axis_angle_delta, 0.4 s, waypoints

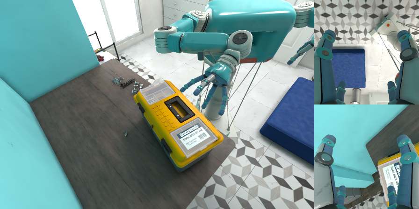R 610 -323 409, 64 -60 -48, -36 32 -88, 126, tips 0 -73 123, 72 0 123, 0 73 123, -72 0 123. L 389 143 375, 0 0 -100, 0 -100 0, 126, tips 0 73 123, 73 0 123, 0 -73 123, -73 0 123. Camera 948 -424 799, -64 -8 -77, -3 100 -8

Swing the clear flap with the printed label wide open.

right position: 0.0 0.0 -3.9; rotation: -0.44 -0.90 -0.08 0.1; thumb: 0.0 0.0 0.0; middle: 0.0 0.0 -0.1
left position: 0.0 0.1 -3.8
